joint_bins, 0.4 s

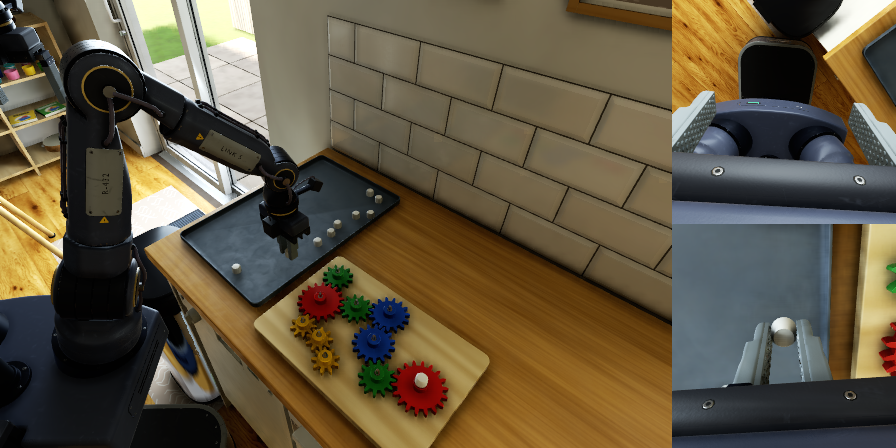R joints -11 17 -73 112 8 46 -18, 261 -496 963, 0 0 -100, -71 -71 0, 20. L joints -49 28 -3 59 -13 108 44, 378 -16 1286, 0 0 -100, 0 -100 0, 110. Torso joints 543. Base. Camera -381 -611 1627, 74 1 -67, -1 -100 -2

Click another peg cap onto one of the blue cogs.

120 120 119 123 119 137 132 0 128 128 128 128 128 128 128 255 128 128 128 128
